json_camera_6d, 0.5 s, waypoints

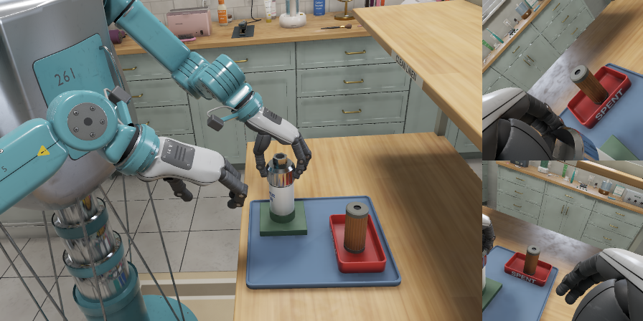R -48 53 592, 15 57 81, 98 0 -18, 55, tips 15 12 124, 21 82 125, 4 82 125. L 82 22 802, 9 85 51, -98 -1 18, 50, tips 16 -13 125, 20 -78 125, 4 -78 126. Base. Camera 1378, -9 -85 -51
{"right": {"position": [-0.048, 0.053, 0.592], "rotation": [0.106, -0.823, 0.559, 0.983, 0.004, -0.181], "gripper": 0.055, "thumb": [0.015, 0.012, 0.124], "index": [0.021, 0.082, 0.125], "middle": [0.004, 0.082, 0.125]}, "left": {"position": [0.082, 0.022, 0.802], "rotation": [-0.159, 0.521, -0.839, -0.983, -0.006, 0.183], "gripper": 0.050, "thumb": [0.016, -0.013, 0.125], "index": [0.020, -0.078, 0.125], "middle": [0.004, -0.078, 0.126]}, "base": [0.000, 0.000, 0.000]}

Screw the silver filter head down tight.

{"right": {"position": [-0.047, 0.053, 0.592], "rotation": [0.106, -0.822, 0.559, 0.983, 0.004, -0.181], "gripper": 0.056, "thumb": [0.015, 0.011, 0.124], "index": [0.021, 0.082, 0.125], "middle": [0.005, 0.082, 0.125]}, "left": {"position": [0.078, 0.023, 0.803], "rotation": [-0.922, 0.260, -0.287, -0.379, -0.449, 0.809], "gripper": 0.037, "thumb": [0.015, -0.022, 0.124], "index": [0.021, -0.075, 0.125], "middle": [0.004, -0.077, 0.126]}, "base": [0.000, 0.000, 0.000]}
